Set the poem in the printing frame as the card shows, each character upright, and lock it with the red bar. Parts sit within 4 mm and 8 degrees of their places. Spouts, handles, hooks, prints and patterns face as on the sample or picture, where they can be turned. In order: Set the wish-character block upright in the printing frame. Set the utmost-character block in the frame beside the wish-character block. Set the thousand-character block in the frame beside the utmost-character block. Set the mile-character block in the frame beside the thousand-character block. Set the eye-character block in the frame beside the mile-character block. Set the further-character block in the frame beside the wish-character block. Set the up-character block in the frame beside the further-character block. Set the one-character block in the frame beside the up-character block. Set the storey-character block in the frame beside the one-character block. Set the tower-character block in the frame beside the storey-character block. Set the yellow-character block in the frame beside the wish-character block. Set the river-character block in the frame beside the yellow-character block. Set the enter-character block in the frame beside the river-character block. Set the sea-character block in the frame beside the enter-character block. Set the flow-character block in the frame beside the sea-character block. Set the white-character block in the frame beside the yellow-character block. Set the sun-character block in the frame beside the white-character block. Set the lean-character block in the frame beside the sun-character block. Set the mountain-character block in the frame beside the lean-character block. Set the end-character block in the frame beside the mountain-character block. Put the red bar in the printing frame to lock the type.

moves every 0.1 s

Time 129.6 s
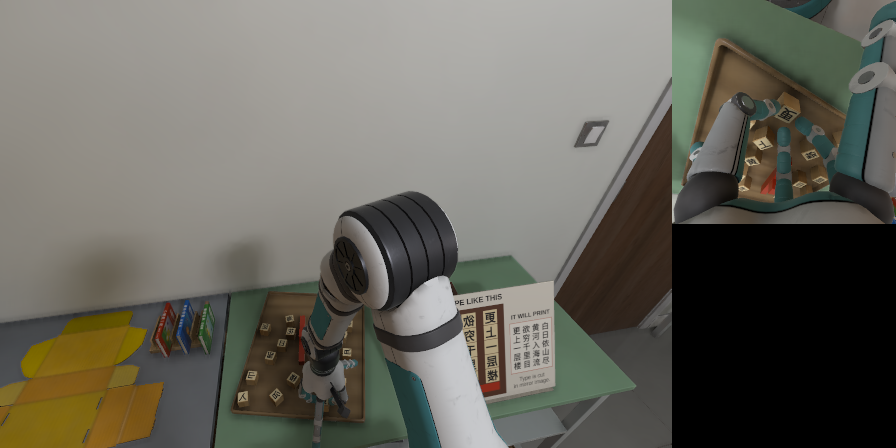C536 R492710350500600500410500543028t500480646i611464631m513518646r487518646l390464631e514556312

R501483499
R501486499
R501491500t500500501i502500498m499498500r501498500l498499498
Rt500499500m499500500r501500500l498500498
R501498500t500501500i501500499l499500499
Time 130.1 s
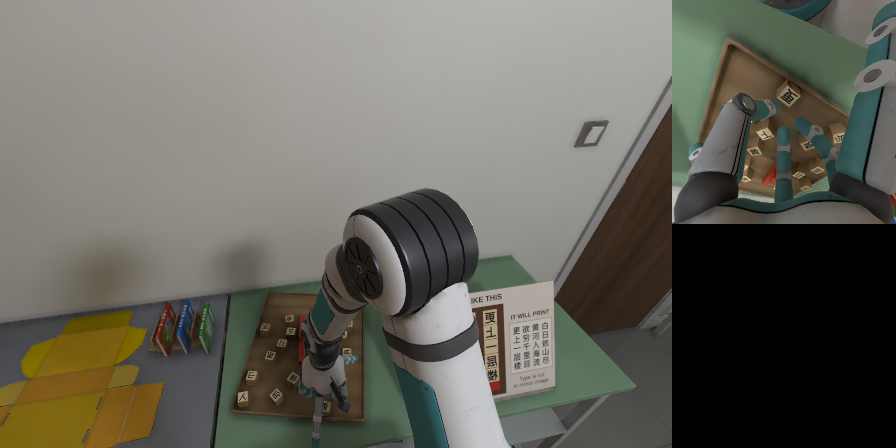C536 R492705350500600500410500543026t500479646i612464630m513517646r488517646l389464631e517553308

Rt500501500i501500499r501500500l499500499
Rt500501500i499500500m500499500r500499500
R501499499i499500501m500499500
R501497498500497500500t500498500m501501500r499501500
R502494497500494500500t500494500i501500499m503504500r497504500l497499497
R503493496500489500500t500492500i501500499m504505500r496505500
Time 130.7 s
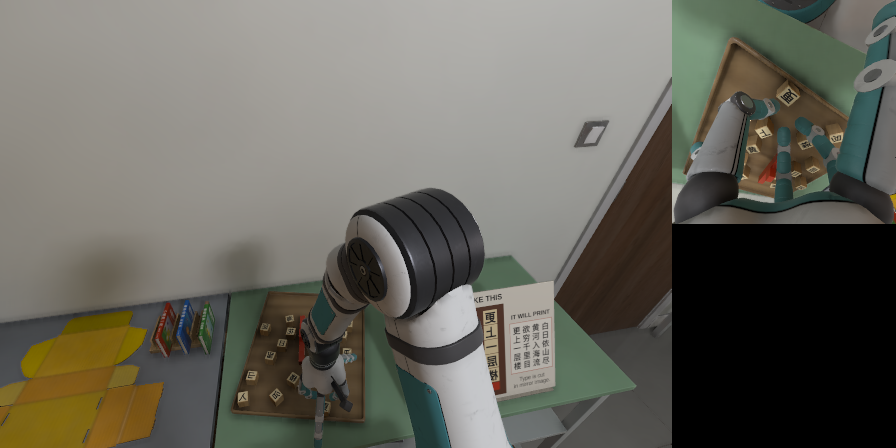C536 R493704349500600500407500537031t500477646i611464630m514519646r486519646l390464631e517552307

R504494494500486500500r497505500
R503501494500488500500l497499497
R502509496500492500500
R501514498
R501513500
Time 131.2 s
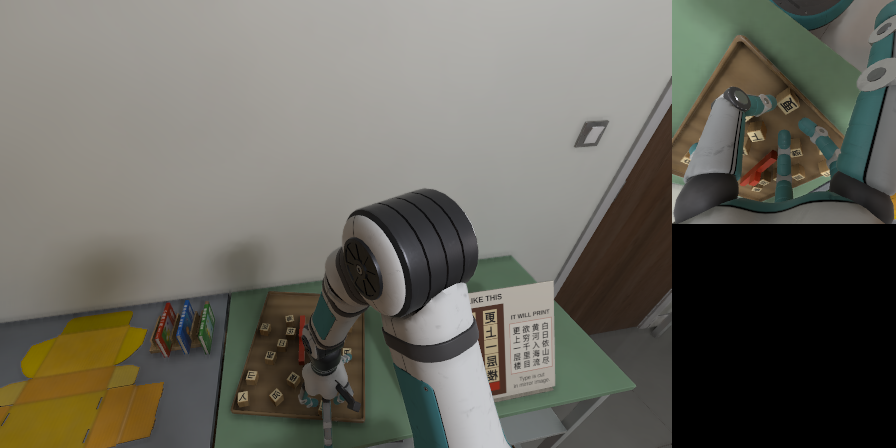C536 R493706347500600500402500522039t500472646i612464629m516522646r484523646l389464631e517553308

R502508499
hold
hold
hold
R499502498
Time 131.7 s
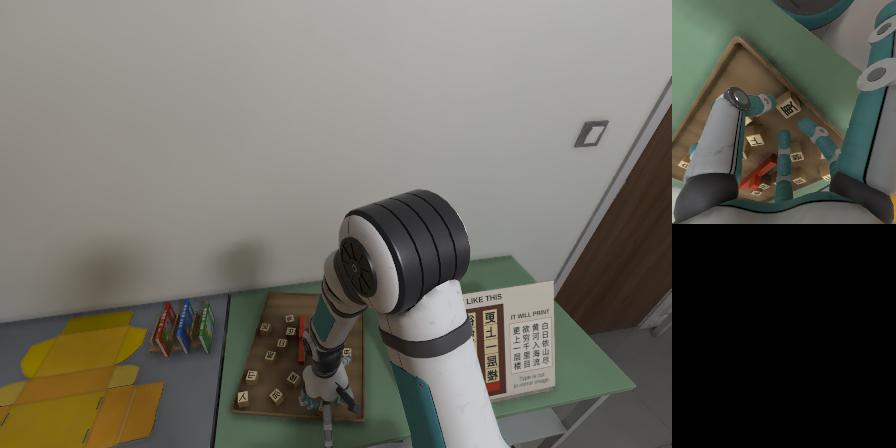C536 R494709347500600500402500522039t500472646i612464629m516522646r484523646l389464630e516554309

R498505498
R497509497
R498511498
R500510498
R501507499t500501500m499499500r500499500l499500499
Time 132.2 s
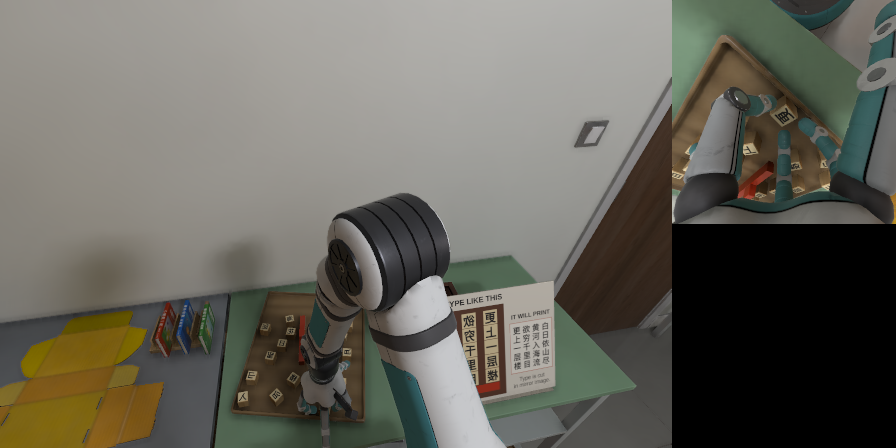C536 R492714346500600500403500522039t500472646i612464629m516522646r484523646l389464630e513557312

R501505499t500504500m497496500r502496500
hold
R500500500t500504500m497496500r503496500l498499498
Rt500504500m497497500r503496500
Rt500501500i499500501m499500500r501500500l498499498
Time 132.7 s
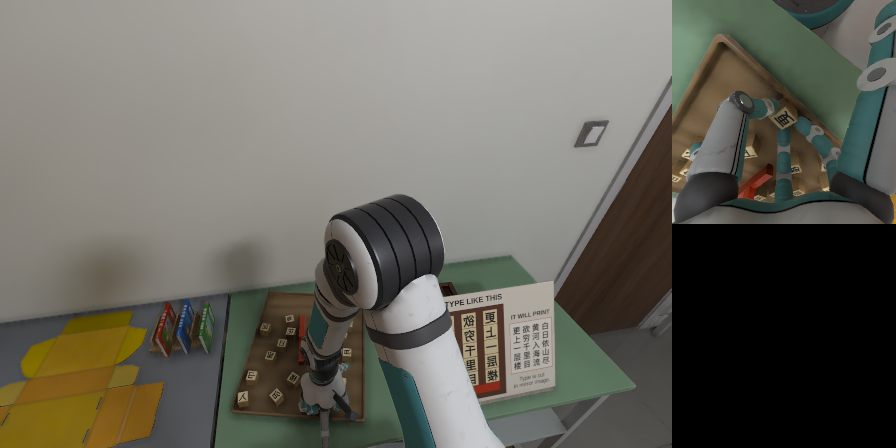C536 R492715347500600500403500522028t500477647i612464629m513518647r487518647l389464631e512558314

Rt500501500m499499500r501500500l499500499
Ri498501502r500500499
Ri498501502r500499500l501500500
R501497499
R501494499
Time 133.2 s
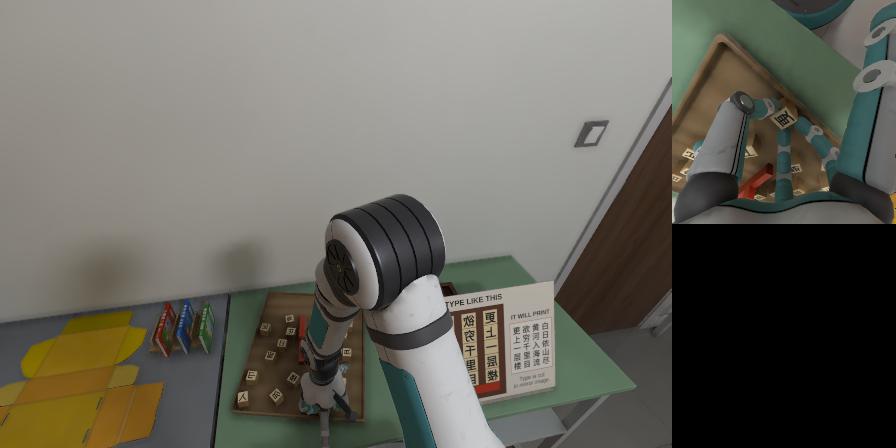C536 R492714346500600500403500522029t500477647i610464632m512518647r487518647l393465634e512558313

R501489499i499500501
R501484499t500502499r501499499
R502482499
R502482499
R501486500i500500499m499498499r500499500
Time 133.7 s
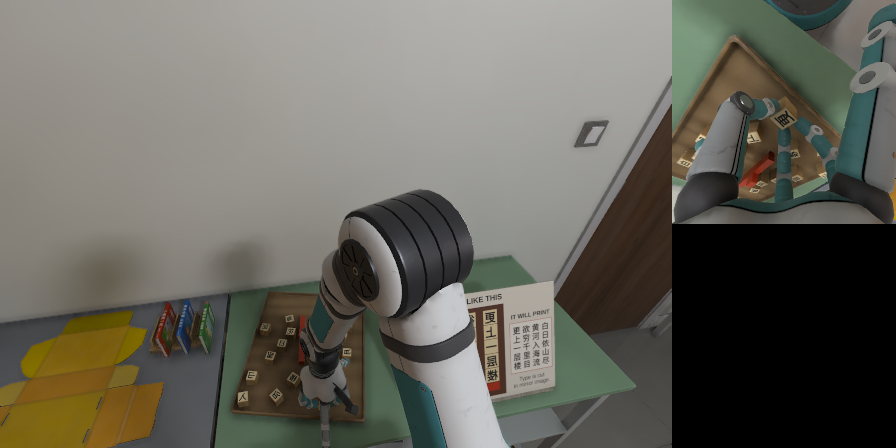C536 R492706346500600500403500522028t500478646i609464632m512518647r487518646l394465635e516553308

R501491500t500501500
Ri500500499
hold
hold
R501498501t500503498m499498499r501498499l496499497
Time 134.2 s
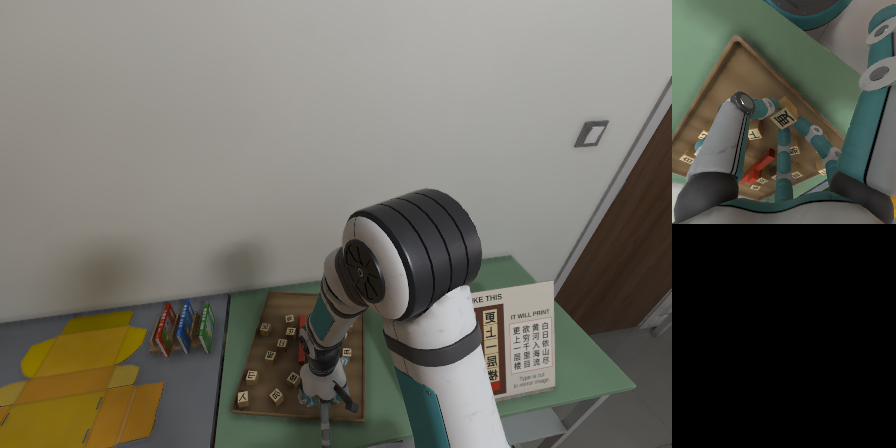C536 R492705347500600500403500522028t500477647i609465632m512517647r487518647l394465635e517552306

R502495504t500504498i500500501l497499498
R504490512500499500500i499500501m499497499r502497499l499500499
R506486521i497501503
R511484533500498500500i494502504l501501501
R516484544500497500500l503501502
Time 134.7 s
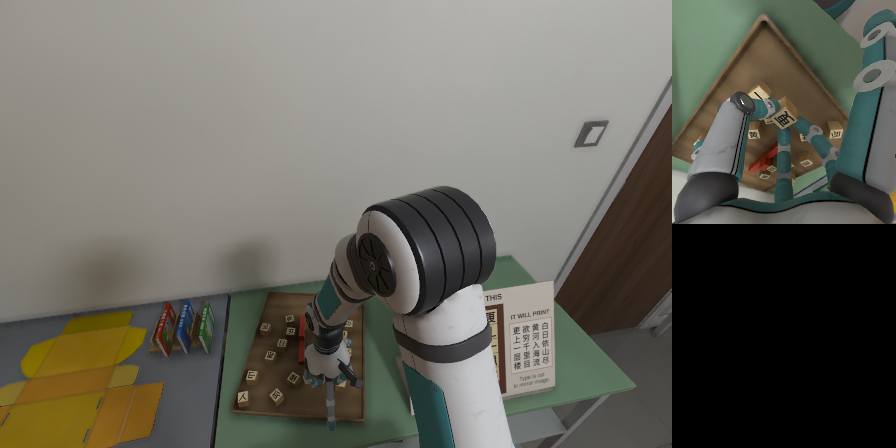C536 R495700356500600500402500520027t500478646i607465634m512517647r488518647l393465634e520551307

R522489551500496500500i496501503m498498499r501498499l504501503
R526494554500496500500
R531497554500496500500l503501502
R536498553501496500500i498501502
R540499550501496500500
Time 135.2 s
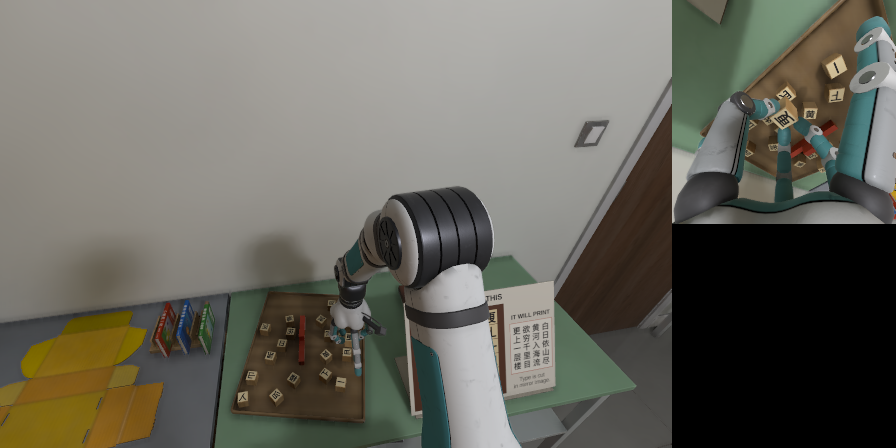C536 R511697387499600499401500512027t500478646i602467637m512517647r488518647l398467638e526558319

R543500547501496500500
R546500544501496499500
R549499541501496499500
R550499538500496500500
R552499536500497500500
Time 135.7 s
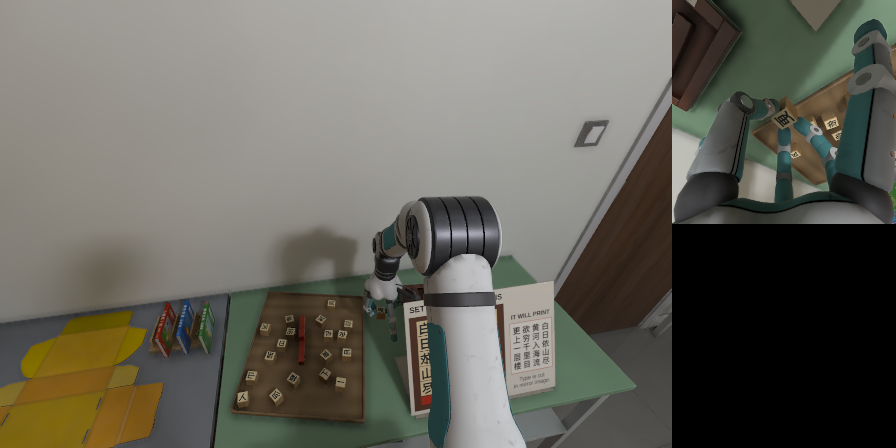C536 R536697410499600499400499505027t500478646i601467638m511517647r488518647l398467638e537567331

R554499534501497499500
R555499532501496499500
R555499531501496500500m500497499r501497499
R556500530501496500500
R557500528501497499500
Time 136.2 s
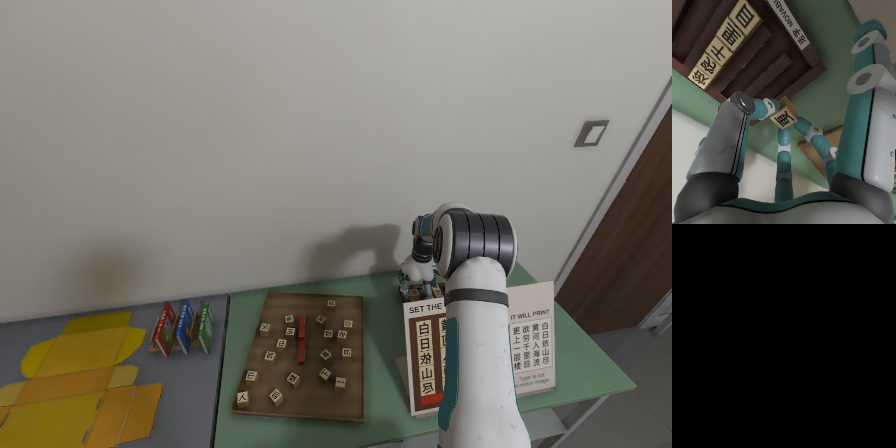C536 R562697425499600500400499499027t500478646i601467638m512517647r488518647l398467638e550579340

R557500527500497499500
R556500526500497500500
R553503524501497500500
R546506520501497499500
R537509516501498499500
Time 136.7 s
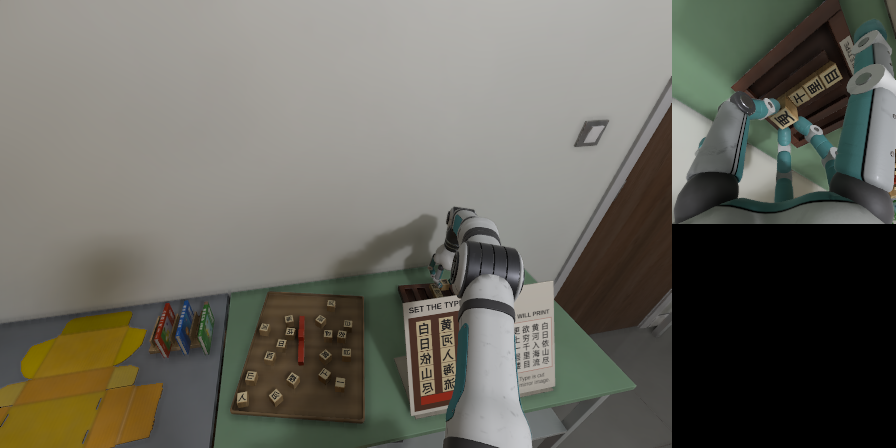C536 R592700440500600499400500492026t500478646i601467638m512517647r488517647l398467638e563600348

R525512511
R515514507501499500500
R507515503
R502514500
R499510499
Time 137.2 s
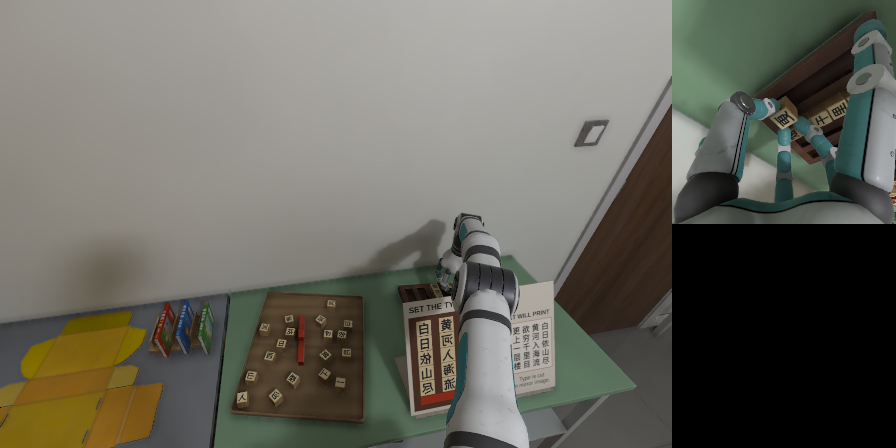C536 R598707442499600500400499491026t500478646i601467638m512517647r488517647l398467638e567614350

R499507499
R499504499
R499501499
hold
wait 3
R498498499m499498499r500497499
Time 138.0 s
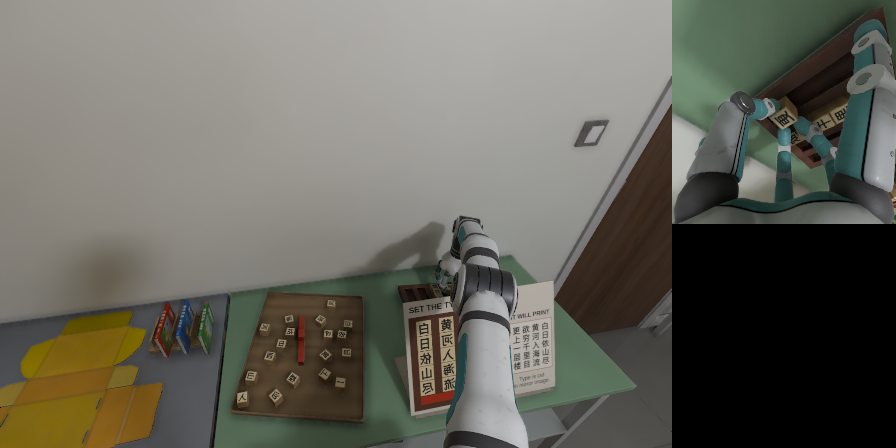C536 R598709443500600500400500491026t500478646i601467638m512517647r488517647l398467638e567616350

hold
hold
hold
R500499498
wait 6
R500499500500501500500
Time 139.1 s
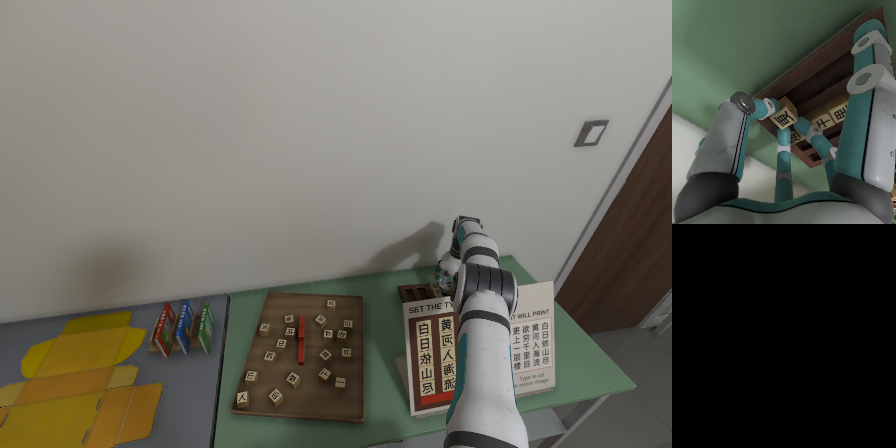C536 R598709443500600500400500491026t500478646i601467638m512517646r487517647l398467638e567615350

R500499500500503500500
R500500500
hold
R499502499
R499503499
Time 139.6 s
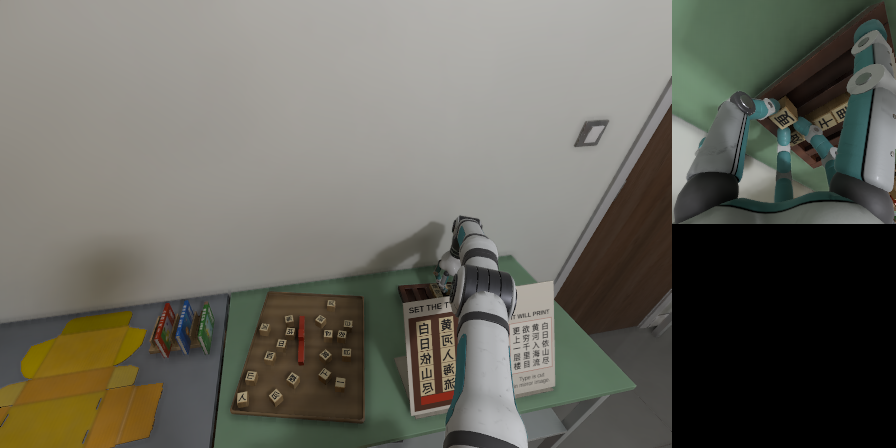C536 R598710443500600500400500494026t500478646i601467638m512517646r487517647l398467638e567617350

R499504499
R500504500
R500503501
R499501501
R499500500
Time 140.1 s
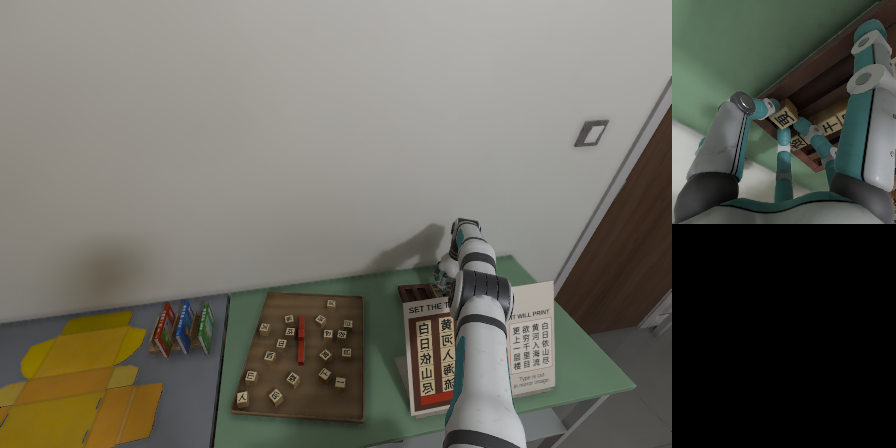C536 R598712444500600500400500494026t500478646i601467638m512517646r487517647l398467638e567620351

R499500500
hold
hold
hold
R499499499t500501499m500499499r500498499
R500498499t500501500m500501500r500500501
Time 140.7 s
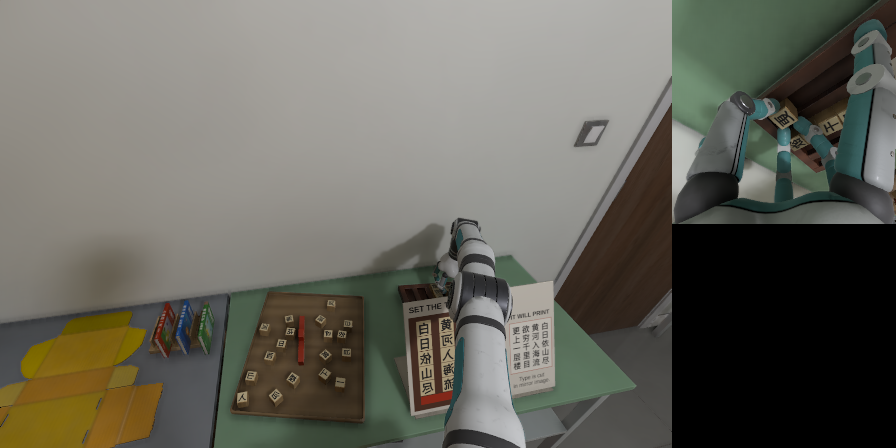C536 R598712444500600500400500494026t500478646i601467638m512516646r487517647l398467638e567622351

Rt500499500r500501500
Rm501501500r499501500
R499498499m501501500r499501499
R499497499t500499500m502502500r499501500
R499492499t500499500r499501500
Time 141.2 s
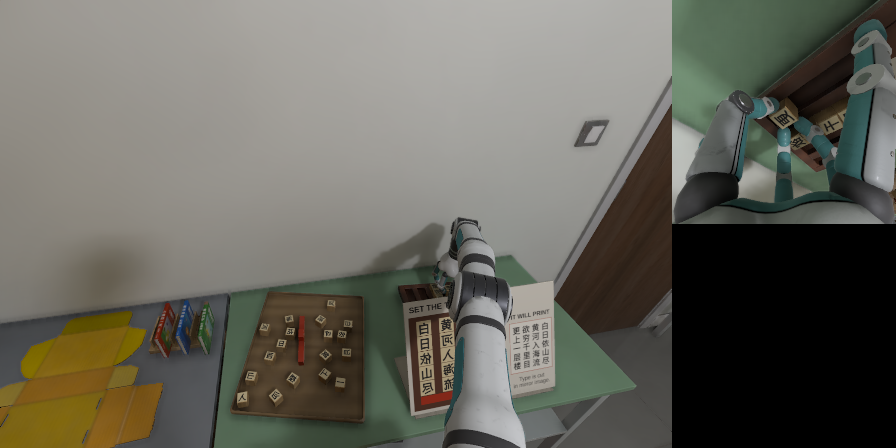C536 R598712444500600500400500494029t500476646i601467638m513517646r486519646l398467638e567621351

R499487498r499501500
R495481495500503500500t500499500i505498497m502502500r498502500l495499497
R489478491500507500500t500499500i508497494r499502500l492498494
R481477485500512500500i508497493l492497494
R473480479500517500500i506498495
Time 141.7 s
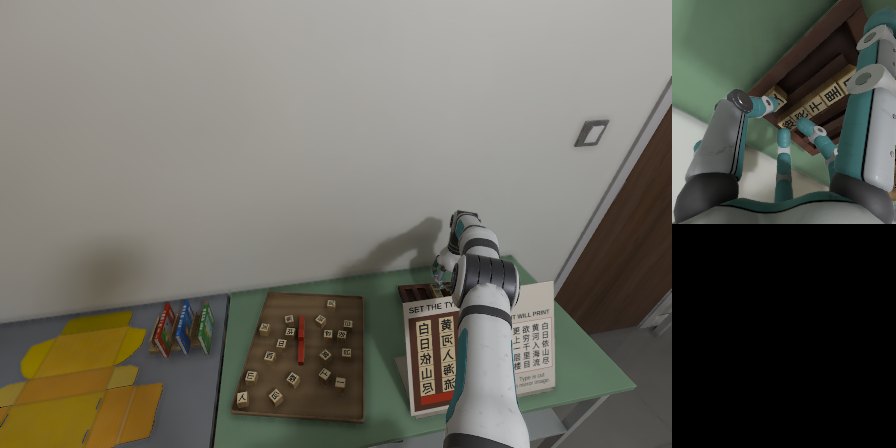C536 R594703441500600500400500504034t500475647i609464633m515520646r485521647l392465634e565606349

R464484473500522500500i504499496l496498496
R457489468500526500500i504499496l497499497
R451494463499530500500i504499496
R447497460499533500500
R445498460499534500500l499500499
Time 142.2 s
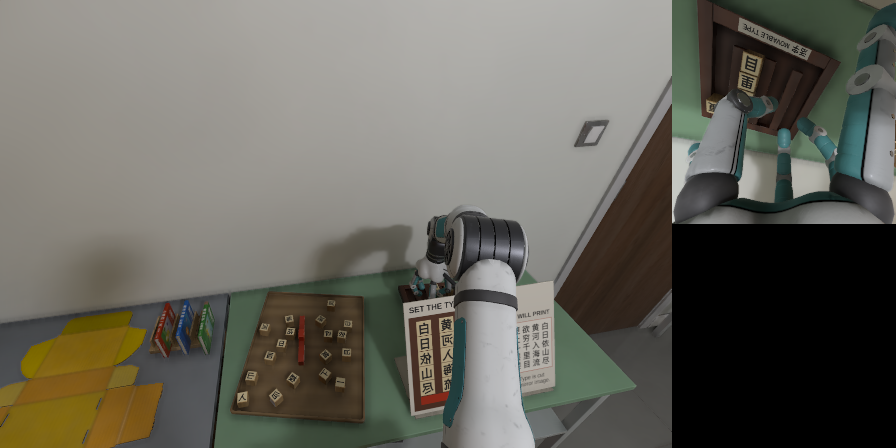C536 R573698426500600500411500546035t500475647i610464632m515520646r485521647l388463630e554580340

R445499459499534501500
R445500459500533501500
R445500459500533501500
R444499459499534501500
R445499459499534501500
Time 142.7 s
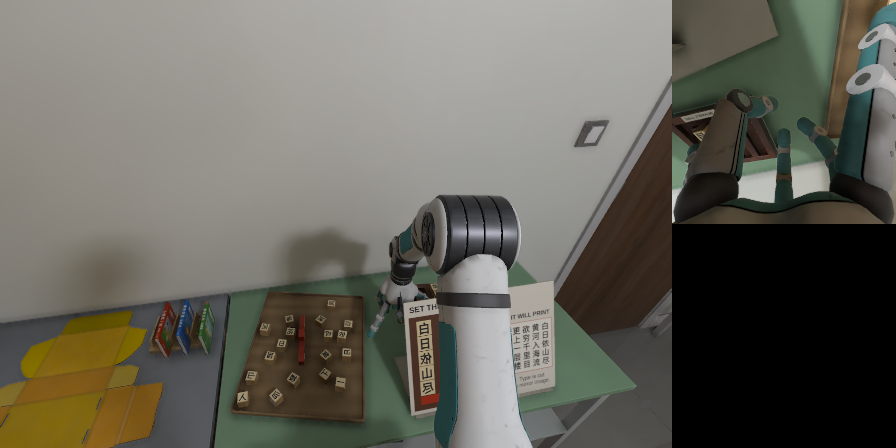C536 R541698403500600500460500592035t500475647i610464632m515520646r485521647l387463629e540565329

R445499459499533501500i504499496
R446499459500533501500
R446500459500533501500
R447501458499533501500
R450504460499532501500
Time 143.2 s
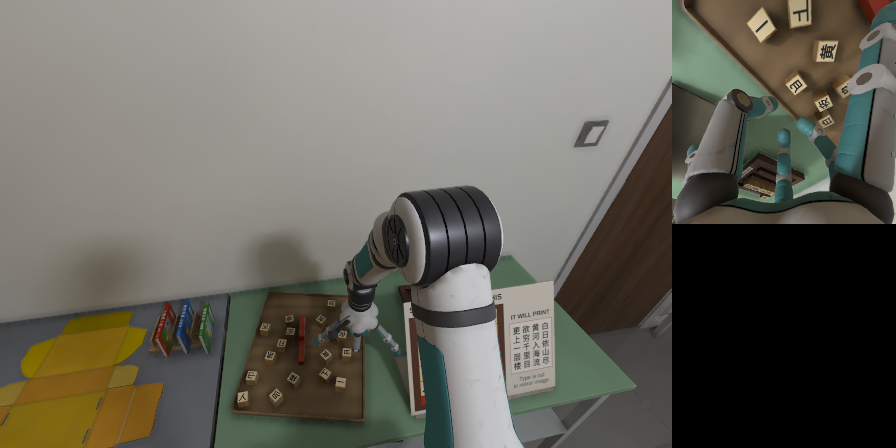C536 R512698381501600500520500598035t500475647i611464631m515520646r485521647l387463629e527557318

R454508464500529501500
R462513470500524501500
R472516477499518501500
R484516486499511501500
R493514493500506501500
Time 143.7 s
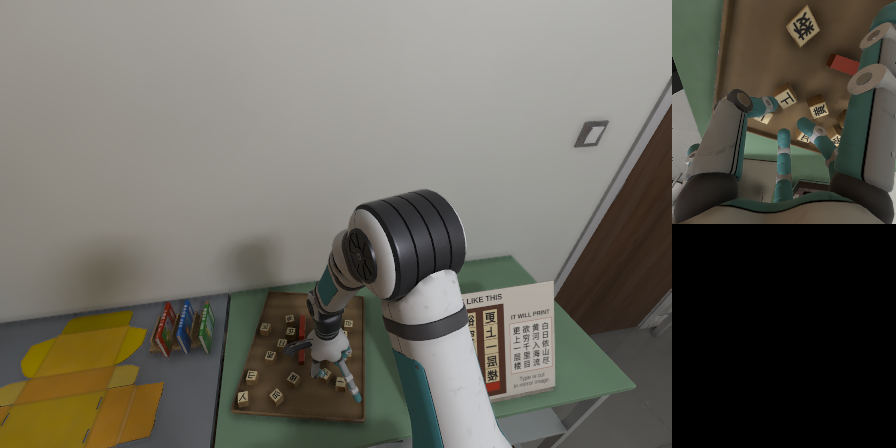C536 R494704368501600500555500583035t500475647i611464631m515520646r485521647l387463629e518558316

R498510497
R500505498
hold
R501500500500500500500
hold
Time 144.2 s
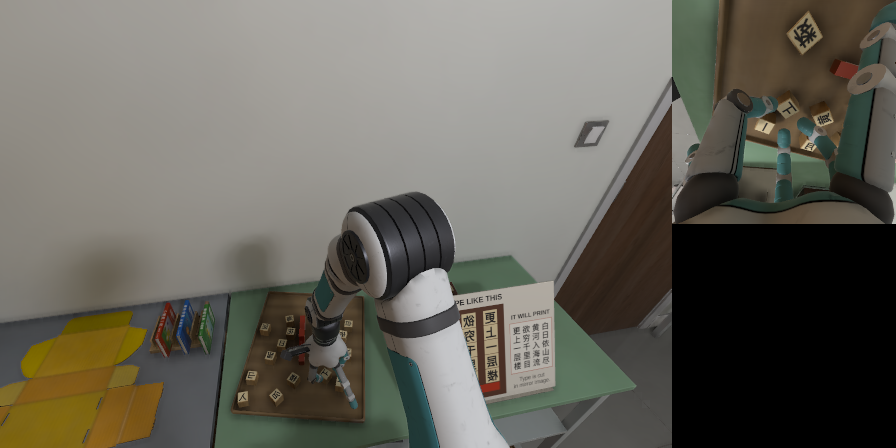C536 R493708366500600500558500582035t500475647i611464631m515520646r485521647l387463629e516559318

R501499500
hold
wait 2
R502499500
hold
R502500499
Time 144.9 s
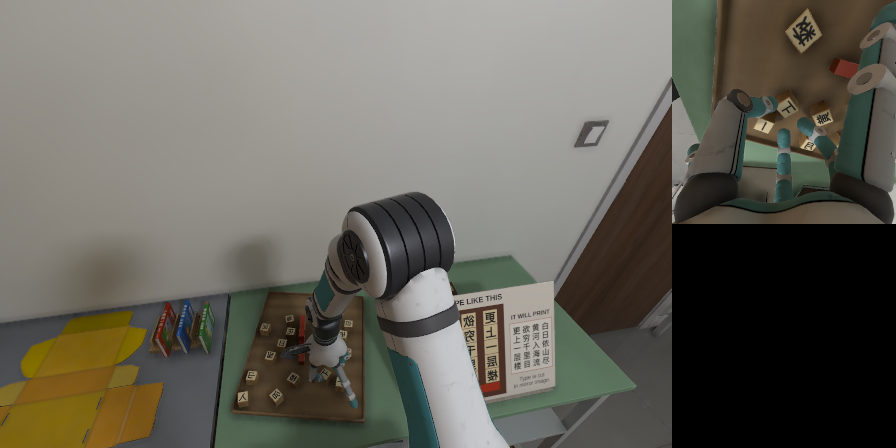C536 R493708367500600500558500582035t500475647i611464631m515520646r485521647l387463629e516559318

hold
R501499499
R501499500
R500502502
R500505503
R500509503
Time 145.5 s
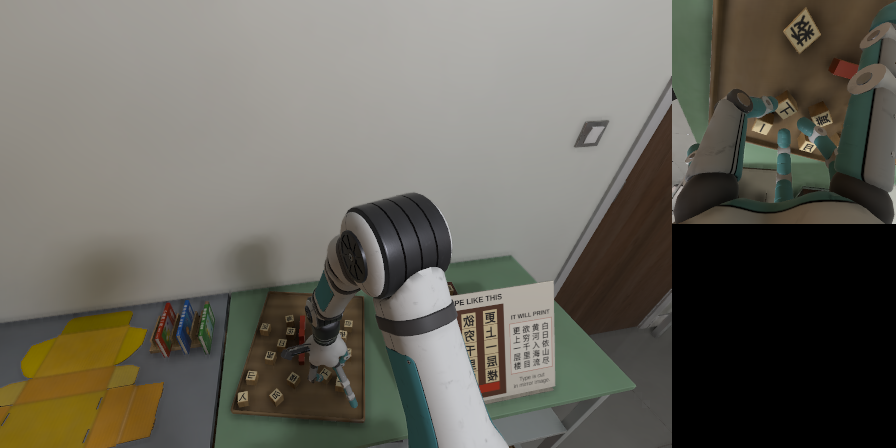C536 R493710367500600500558500582035t500475647i611464631m515520646r485521647l387463629e516560319

R501511502
R501510501
R501507500t500502500i502499498m499499500r501498500
R501504499t500505500m497497500r503496500
R501502499r503496500
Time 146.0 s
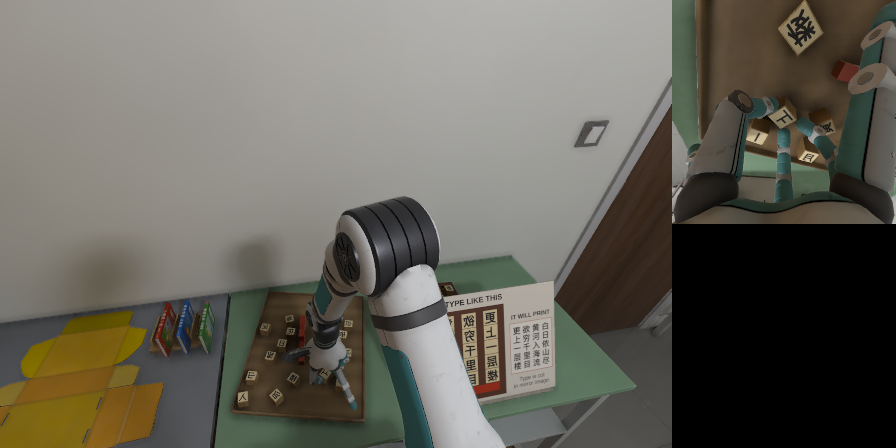C536 R493714368500600500558500582033t500476647i611464631m515520646r485520647l387463629e515563322

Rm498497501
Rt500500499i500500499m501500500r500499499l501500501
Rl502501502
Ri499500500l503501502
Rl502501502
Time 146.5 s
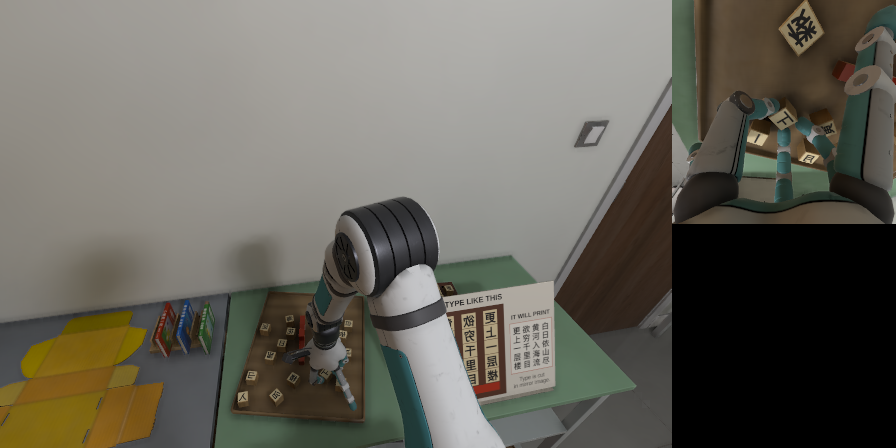C536 R493715368500600500558500582029t500477646i609465633m514518646r487518646l388464630e514563322

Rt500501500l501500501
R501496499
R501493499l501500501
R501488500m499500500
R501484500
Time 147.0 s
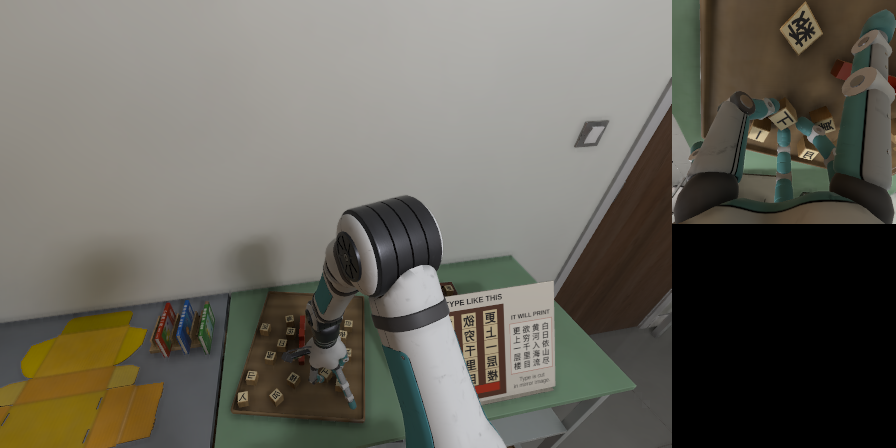C536 R493713368500600500558500582030t500478646i606465635m514519646r487518646l390464632e515562321

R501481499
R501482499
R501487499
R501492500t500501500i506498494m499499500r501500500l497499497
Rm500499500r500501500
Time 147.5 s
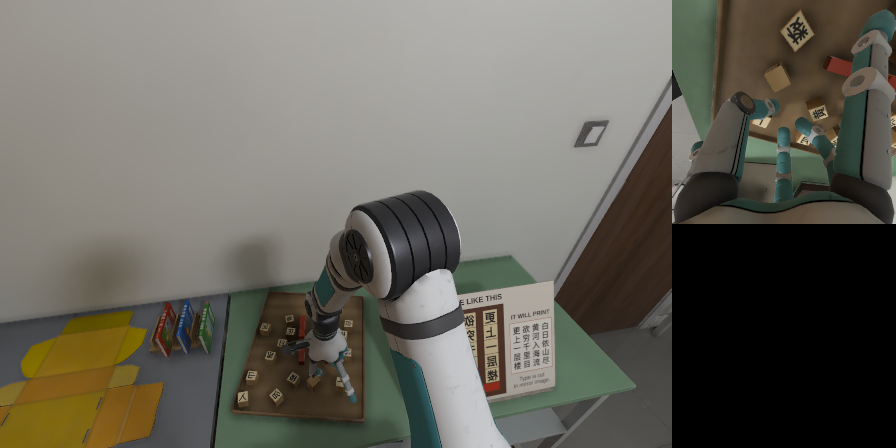C536 R493705368500600500558500582028t500478646i607465635m513519646r487518646l390464632e517558316

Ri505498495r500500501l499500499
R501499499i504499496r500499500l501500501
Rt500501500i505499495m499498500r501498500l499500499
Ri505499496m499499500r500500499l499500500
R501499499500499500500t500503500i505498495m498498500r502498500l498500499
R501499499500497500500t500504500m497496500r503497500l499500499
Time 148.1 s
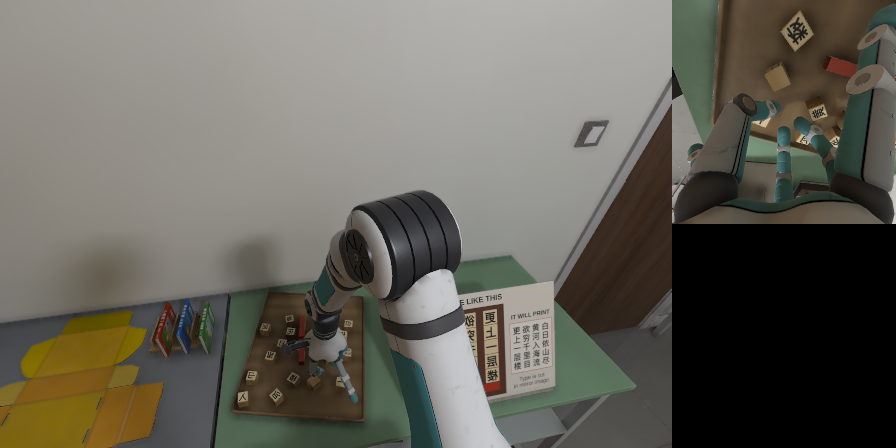C536 R493705368500600500557500582024t500481646i610464632m512517646r488517646l387464629e517558316

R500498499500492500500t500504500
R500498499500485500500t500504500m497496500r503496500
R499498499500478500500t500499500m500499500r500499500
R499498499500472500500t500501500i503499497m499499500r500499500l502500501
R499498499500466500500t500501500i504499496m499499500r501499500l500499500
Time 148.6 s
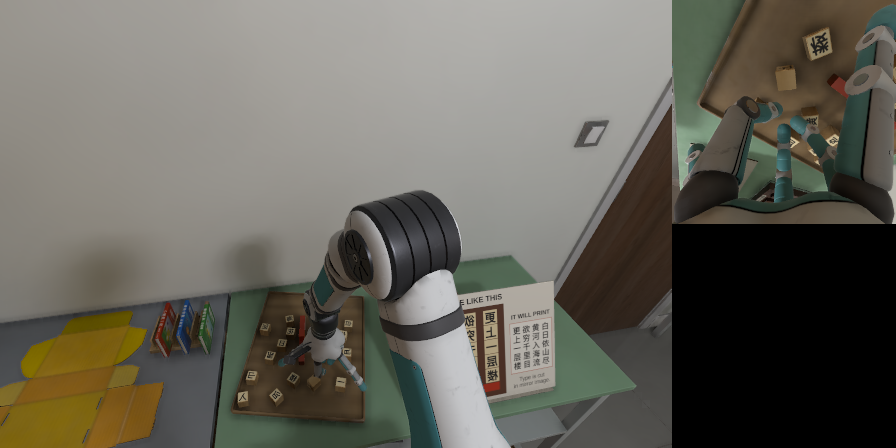C536 R492705368501600500529500596017t500484646i609464633m510513647r490513646l388464629e517558316

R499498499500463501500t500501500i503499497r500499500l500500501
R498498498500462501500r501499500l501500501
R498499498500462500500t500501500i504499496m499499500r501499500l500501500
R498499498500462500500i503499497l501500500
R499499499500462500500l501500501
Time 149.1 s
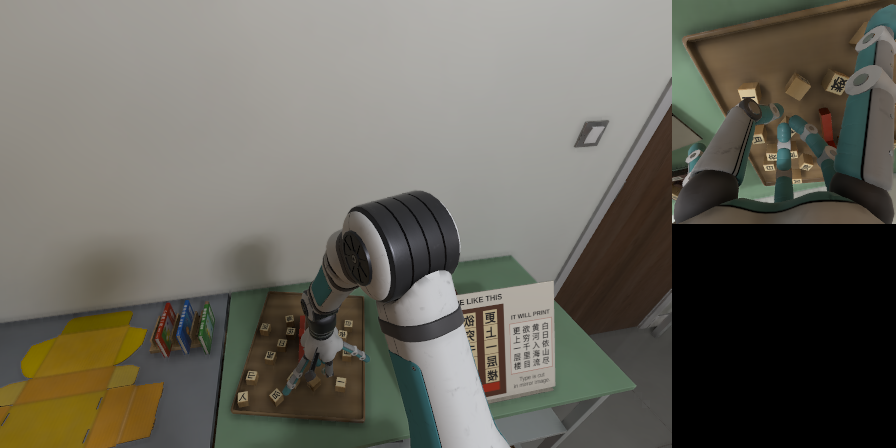C536 R491704367500600499454500589013t500486646i609464633m508512647r491512647l389464630e517557315

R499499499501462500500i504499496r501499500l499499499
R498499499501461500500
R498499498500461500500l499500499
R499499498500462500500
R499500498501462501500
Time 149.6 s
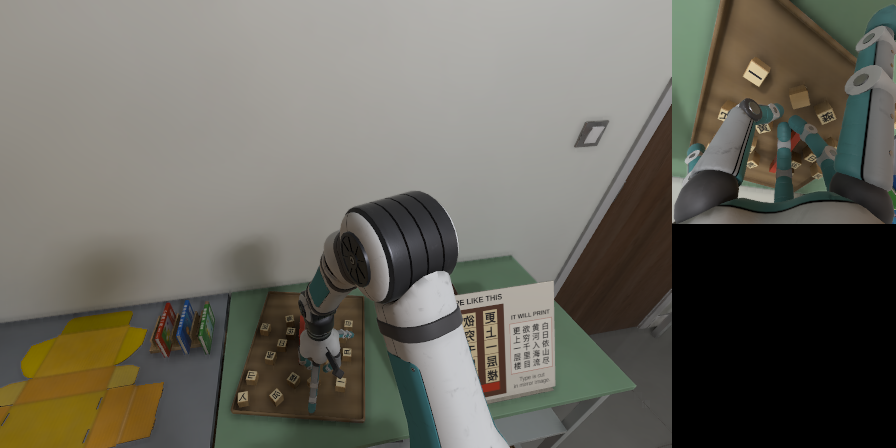C536 R490704367500600500410500544012t500486646i609465633m508511647r492511647l388463629e516557315

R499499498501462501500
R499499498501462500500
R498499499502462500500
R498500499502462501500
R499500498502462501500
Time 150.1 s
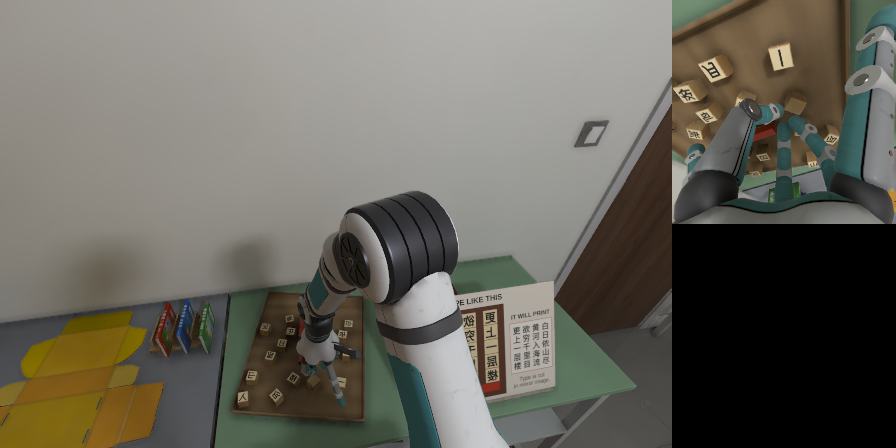C536 R488704367498600502403499475012t500486646i609465633m508511647r492511647l387463629e516557315

R500502498502465500500
R499504499502470500500
R499506499502476500500
R500507499501483500500
R501506499501491501500
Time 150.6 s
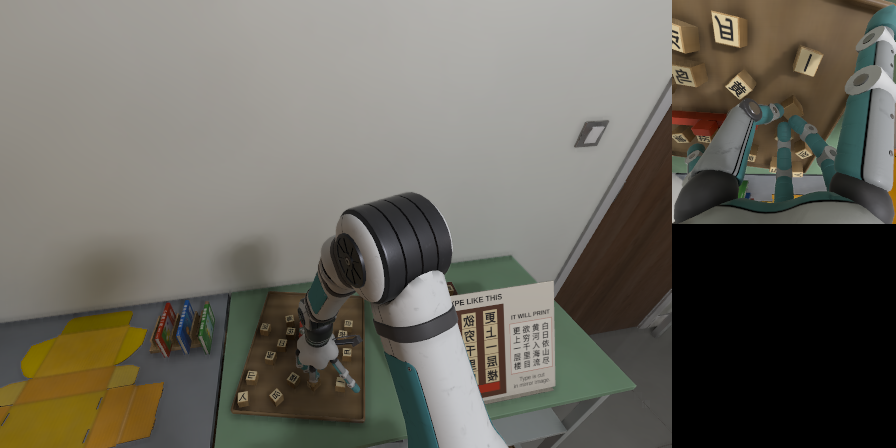C536 R487708366497600503429500430012t500486646i609465633m508511647r492511647l387463629e515558316

R501505499501496501500
R501503499501498501500
R501501499501500501500
hold
hold
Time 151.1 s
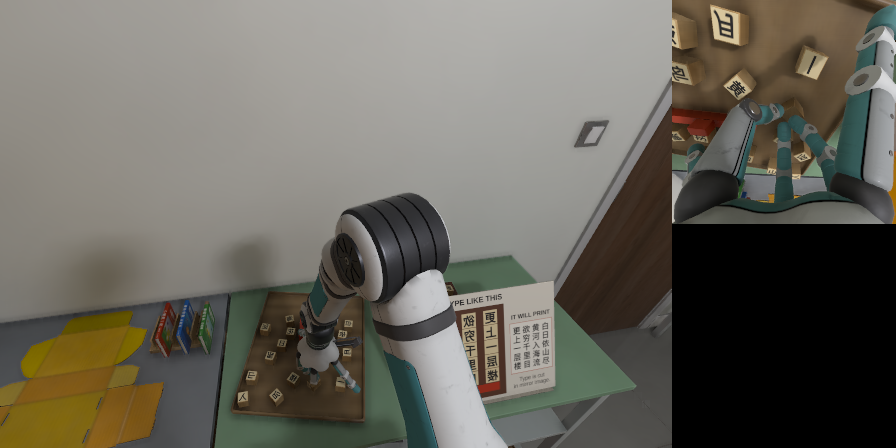C536 R487709366495600505430500429012t500486646i609465633m508511647r492511647l387463629e515559317

R501502499
R501506499
R501507500
R501505500
R501503499
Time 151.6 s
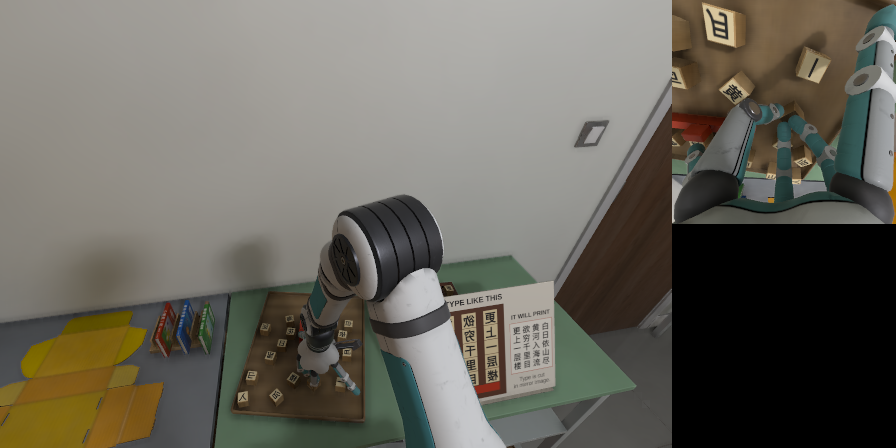C536 R487712366495600504430500429012t500486646i609465633m508511647r492511647l387463629e514560318

R502501500
R503500501
R504499502
R504499503
R505499504
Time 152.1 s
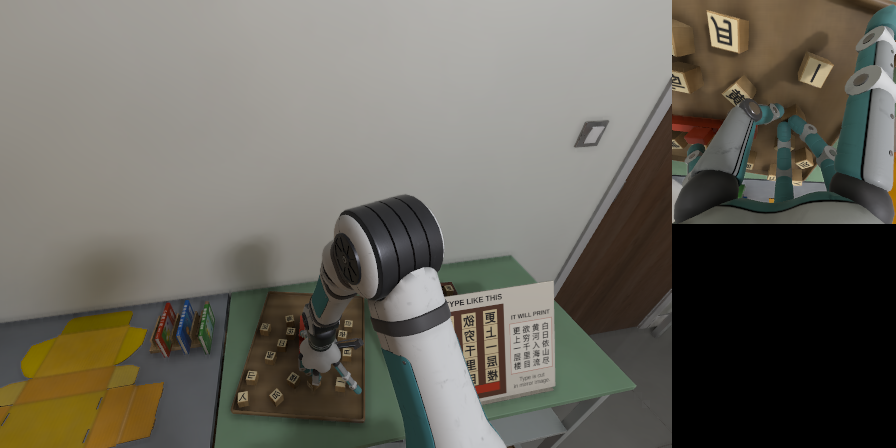C536 R488712367495600504430500429012t500486646i609465633m508511647r492511647l387463629e514561319

R506500504
R506500504
R505501504
R505501504
R505502504
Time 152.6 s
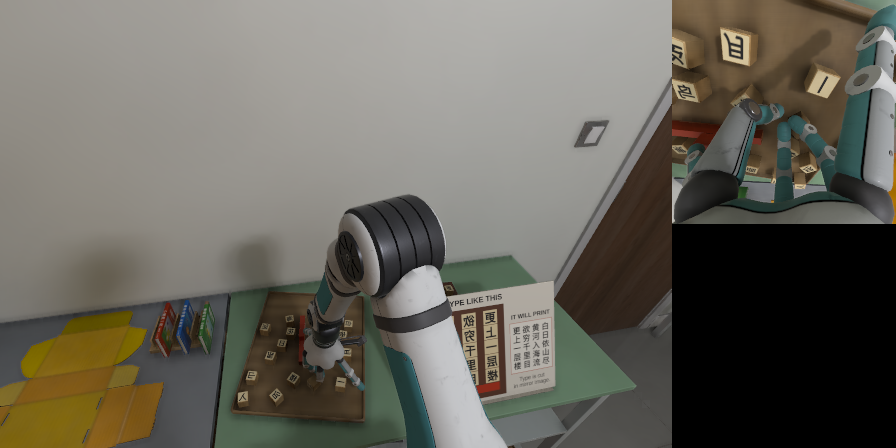C536 R491713370495600505430500429012t500486646i609465633m508511647r492511647l387463629e515562321

R505502503
R505502503
R504502503
R504502502
R504502502
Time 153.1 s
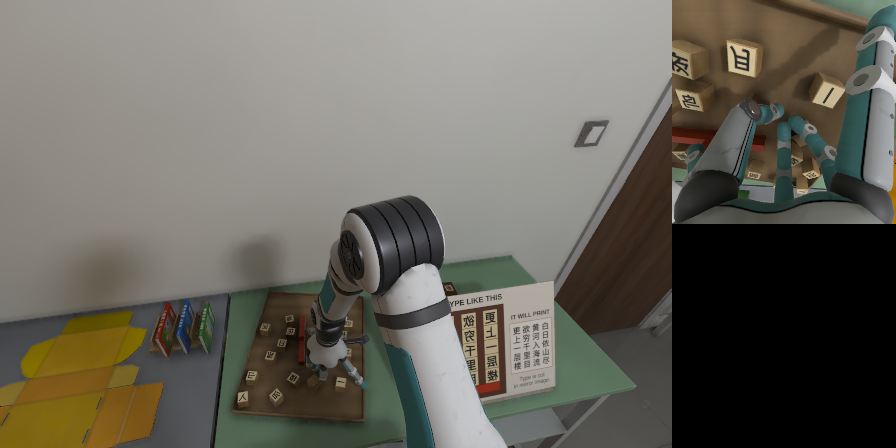C536 R493715372495600504430500429012t500486646i609465633m508511647r492511647l387463629e516563322

R503502502
R502501501
R503500501
R504499502
R505497503
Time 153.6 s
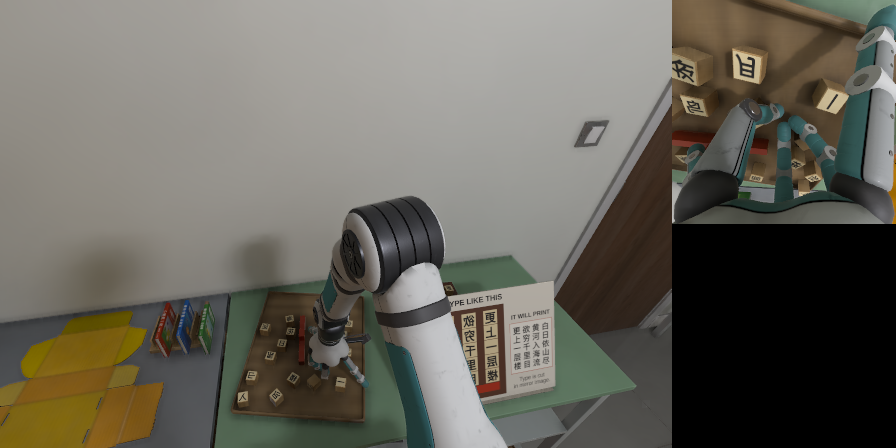C536 R494715373495600505430500429012t500486646i609465633m508511647r492511647l387463629e516564324

R505495503
R503492501
R502491500
R501493499
hold
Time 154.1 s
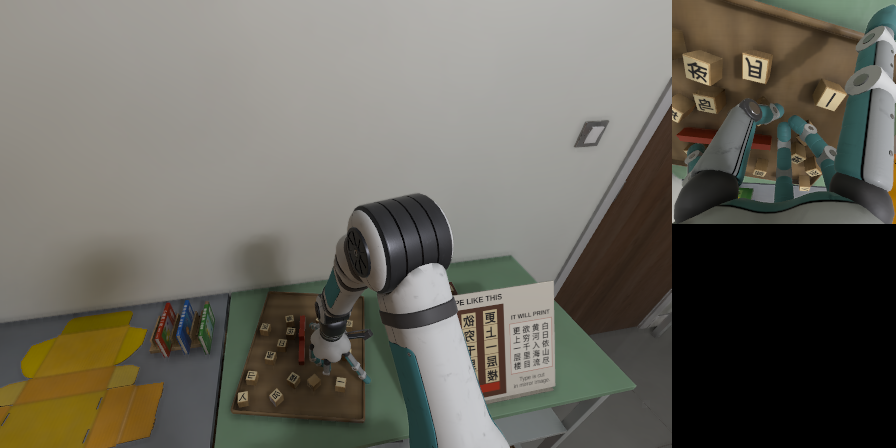C536 R495712374495600505430500429012t500486646i609465633m508511647r492511647l387463629e518562322

hold
hold
R498497497
R495495493
R491495489
R488497486
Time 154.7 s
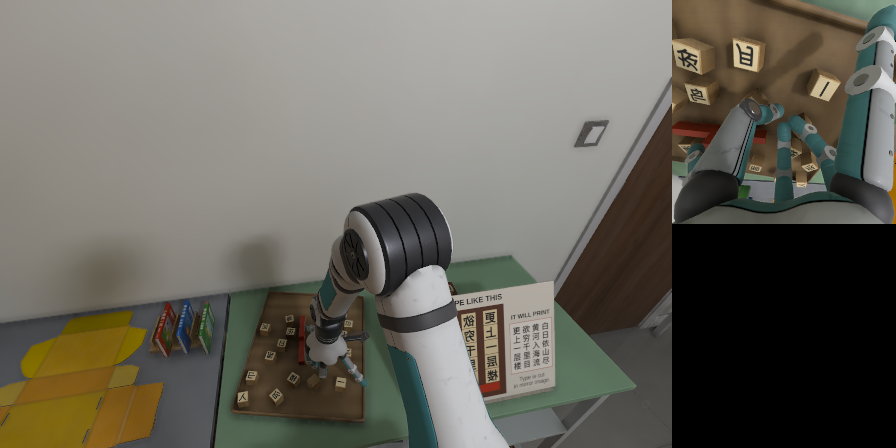C536 R492711371495600505430500429012t500486646i609465633m508511647r492511647l387463629e517561320

R488499486
R490501488
R494502493
R497503496
R500503498
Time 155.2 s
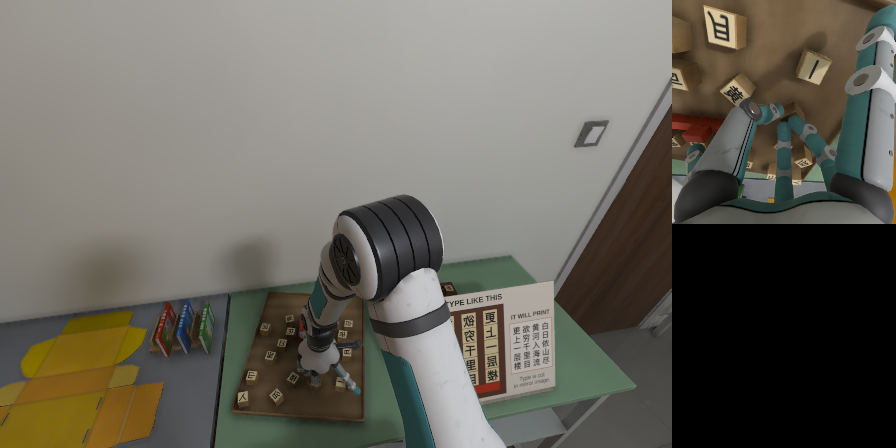C536 R488712366495600505430500429012t500486646i609465633m508511647r492511647l387463629e514561319

R501502499
R501501500
R501501500
Rm501501501
Rm501502501r499500500
hold
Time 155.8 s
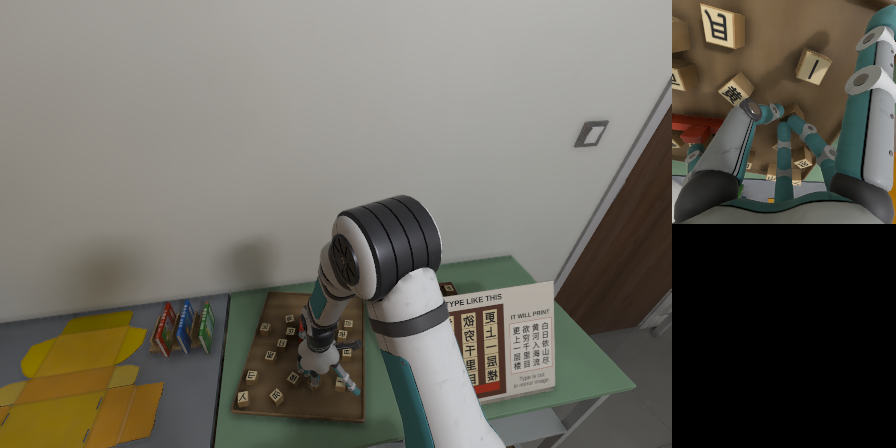C536 R488712366495600504430500429011t500486646i609465633m508510646r492511646l387463629e514561319

hold
R502500501m502503502r499501501
R503500503
R505500504
R506500504
